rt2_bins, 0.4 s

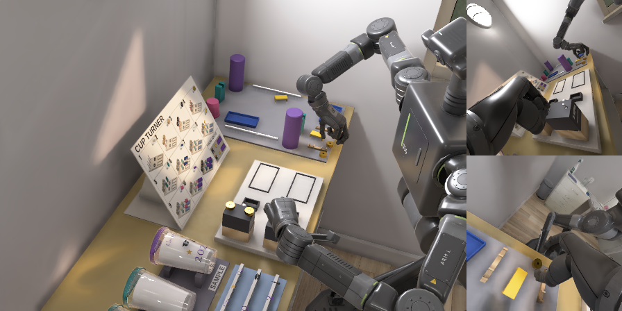R 169 -412 846, 0 0 -100, -90 43 0, 39, tips 15 20 124, 24 74 125, 6 74 125, -10 40 66, -21 39 59. L 417 83 950, 1 -53 -85, -4 85 -53, 0, tips 21 -44 80, 17 -47 124, 6 -43 75, -10 -40 67, -22 -39 60. Base. Camera 669 1136 2029, -8 -77 -63, -100 6 6

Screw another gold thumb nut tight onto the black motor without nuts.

0 129 128 114 128 128 128 151 128 128 128 128 128 128 128 128 128 128 128 128 128 128 128 128 128 128 128 128 128 255 128 128 128 128 128 128 128 128 128 128 128 128 128 128 128 128 128 128
